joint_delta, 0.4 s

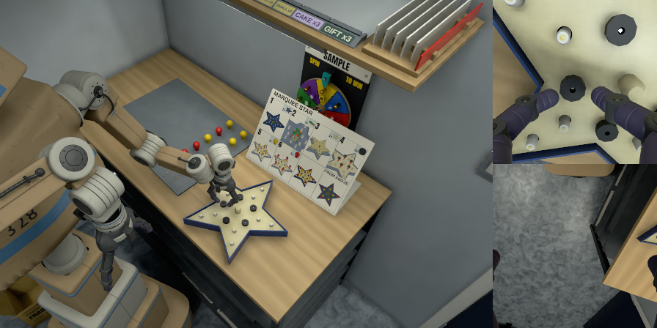R joints 128 -8 -99 79 -84 40 86, 347 -20 403, 0 0 -100, 0 100 0, 126, tips 0 -74 146, 0 74 147. L joints 13 15 -6 93 50 -111 136, 358 389 60, 0 0 -100, 100 3 0, 28, tips 0 22 146, 0 -22 146. Torso joints 666. Base. Camera 718 -253 1158, -25 58 -77, 91 41 1

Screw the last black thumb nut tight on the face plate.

L508511473478563502646501t500500500i500500500 B500500500
